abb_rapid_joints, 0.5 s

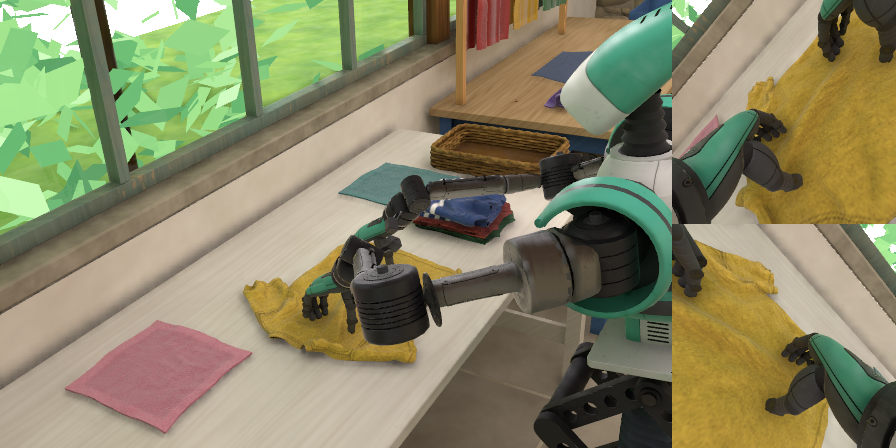R joints 61 30 -62 86 34 -66 42, 612 -92 18, 0 -1 -100, 99 16 0, 71, tips 15 4 125, 21 90 126, 4 90 125, -12 90 122, -28 92 108. L joints 87 42 -100 96 49 -49 58, 576 109 19, 0 -1 -100, -97 25 0, 70, tips 15 -5 125, 21 -89 126, 4 -90 125, -13 -90 122, -28 -91 108. Torso joints 237. Base. Camera -167 1159 880, 51 -73 -45, -84 -54 -7
T_ROB_R: MoveAbsJ [60.8,30.1,-62.3,86.0,34.3,-65.6,41.8], vmax, fine, tool0;
T_ROB_R: g_MoveTo 71.1;
T_ROB_R: Set_thumb [14.6,3.7,124.8];
T_ROB_R: Set_index [21.1,89.8,125.5];
T_ROB_R: Set_middle [3.6,89.9,125.3];
T_ROB_R: Set_ring [-12.5,90.4,121.7];
T_ROB_R: Set_little [-27.7,92.0,108.2];
T_ROB_L: MoveAbsJ [87.5,42.2,-100.1,96.3,48.6,-49.2,57.6], vmax, fine, tool0;
T_ROB_L: g_MoveTo 70.2;
T_ROB_L: Set_thumb [15.2,-4.5,124.6];
T_ROB_L: Set_index [21.0,-89.4,125.7];
T_ROB_L: Set_middle [4.2,-90.1,125.2];
T_ROB_L: Set_ring [-12.6,-90.3,121.6];
T_ROB_L: Set_little [-27.9,-91.4,108.4];
Set_torso [237.0];
Set_base [0.0,0.0,0.0];

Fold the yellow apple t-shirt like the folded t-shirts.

T_ROB_R: MoveAbsJ [60.5,30.1,-62.4,85.8,34.1,-65.2,41.8], vmax, fine, tool0;
T_ROB_R: g_MoveTo 71.5;
T_ROB_R: Set_thumb [14.6,3.5,124.8];
T_ROB_R: Set_index [21.0,89.4,125.5];
T_ROB_R: Set_middle [4.6,90.8,125.2];
T_ROB_R: Set_ring [-12.4,89.9,121.7];
T_ROB_R: Set_little [-27.5,91.8,108.4];
T_ROB_L: MoveAbsJ [87.2,42.0,-100.1,96.0,48.4,-48.9,57.6], vmax, fine, tool0;
T_ROB_L: g_MoveTo 70.6;
T_ROB_L: Set_thumb [15.4,-4.2,124.6];
T_ROB_L: Set_index [21.0,-89.2,125.7];
T_ROB_L: Set_middle [4.2,-90.3,125.1];
T_ROB_L: Set_ring [-12.6,-90.1,121.6];
T_ROB_L: Set_little [-27.6,-92.2,108.4];
Set_base [0.0,-0.1,0.0];
